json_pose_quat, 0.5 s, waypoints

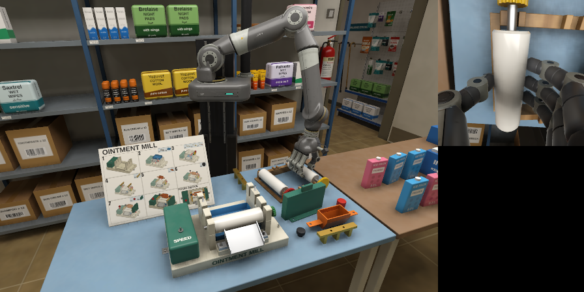R 221 449 59, 4 -6 -100, 53 -85 7, 42, tips 0 -36 175, 30 29 178, 0 29 178, -30 30 178. Base. Camera 1247 193 664, -89 -13 -43, -13 99 -3
{"arm": {"position": [0.221, 0.449, 0.059], "rotation": [0.034, 0.961, 0.274, 0.010], "gripper": 0.042, "thumb": [0.000, -0.036, 0.175], "index": [0.030, 0.029, 0.178], "middle": [0.000, 0.029, 0.178], "ring": [-0.030, 0.030, 0.178]}, "base": [0.000, 0.000, 0.000]}

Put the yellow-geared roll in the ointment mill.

{"arm": {"position": [0.263, 0.415, 0.178], "rotation": [0.028, 0.908, 0.409, 0.084], "gripper": 0.027, "thumb": [0.000, -0.006, 0.164], "index": [0.030, 0.012, 0.173], "middle": [0.000, 0.011, 0.173], "ring": [-0.030, 0.011, 0.173]}}
